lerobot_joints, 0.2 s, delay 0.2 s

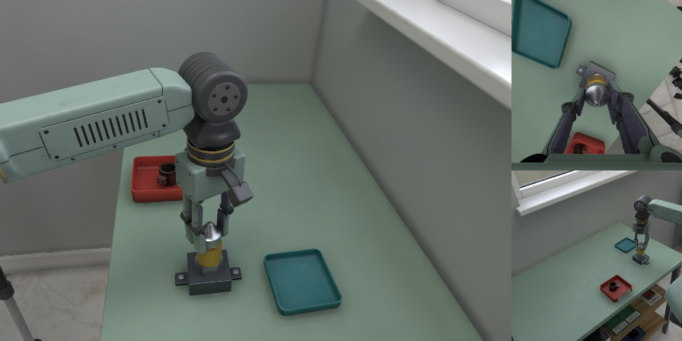R joints 72 113 -81 94 -66 97 82, 696 -184 113, 0 0 -100, -85 -53 0, 36. Torso joints 587. Camera 693 -641 573, 12 80 -59, 99 -8 8
{"j1.pos": 72.5, "j2.pos": 113.4, "j3.pos": -81.2, "j4.pos": 93.6, "j5.pos": -65.8, "j6.pos": 96.5, "j7.pos": 82.2, "grip.pos": 30, "t1.pos": 586.7}

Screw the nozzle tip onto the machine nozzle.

{"j1.pos": 72.7, "j2.pos": 114.4, "j3.pos": -82.1, "j4.pos": 93.7, "j5.pos": -65.3, "j6.pos": 95.6, "j7.pos": 132.4, "grip.pos": 0, "t1.pos": 587.0}
